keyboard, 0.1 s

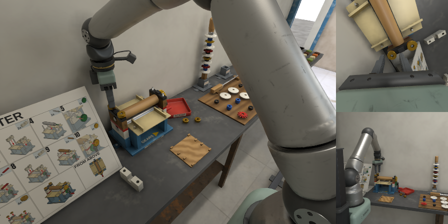R -189 379 539, 0 100 0, 36 -1 -93, 39. Base. Camera 569, 1 62 78, 100 -2 0

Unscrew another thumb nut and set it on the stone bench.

> f4
